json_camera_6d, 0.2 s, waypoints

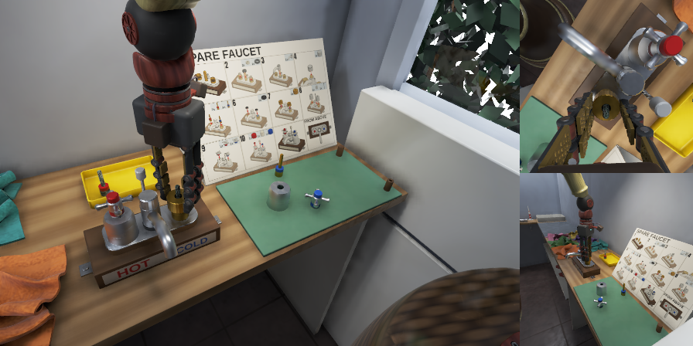R -145 35 549, -9 78 63, -94 -26 19, 39. Camera 1350, 9 -78 -62
{"arm": {"position": [-0.145, 0.035, 0.549], "rotation": [-0.316, 0.573, -0.756, -0.945, -0.264, 0.194], "gripper": 0.039}}

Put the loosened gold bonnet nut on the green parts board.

{"arm": {"position": [-0.145, 0.036, 0.548], "rotation": [-0.017, 0.625, -0.781, -0.996, -0.080, -0.042], "gripper": 0.030}}
